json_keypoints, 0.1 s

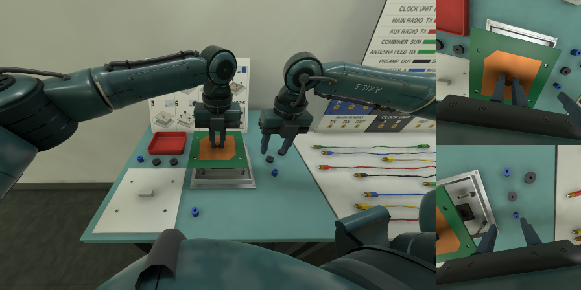R 358 -266 901, 0 0 -100, -27 -96 0, 50. L 418 -112 910, 1 0 -100, -27 -96 0, 15. Base. Head -16 42. Camera 109 -24 1193, 71 -21 -67, -28 -96 0
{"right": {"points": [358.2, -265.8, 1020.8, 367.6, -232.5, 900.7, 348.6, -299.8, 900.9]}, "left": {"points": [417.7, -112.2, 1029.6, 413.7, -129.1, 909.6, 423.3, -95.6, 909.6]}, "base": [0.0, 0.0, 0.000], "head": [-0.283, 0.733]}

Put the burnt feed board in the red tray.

{"right": {"points": [390.9, -229.5, 1023.2, 400.2, -195.9, 903.1, 381.1, -263.3, 903.3]}, "left": {"points": [400.6, -67.2, 1035.4, 398.1, -77.0, 915.4, 403.6, -57.8, 915.4]}, "base": [-0.1, 0.1, 0.000], "head": [-0.280, 0.733]}
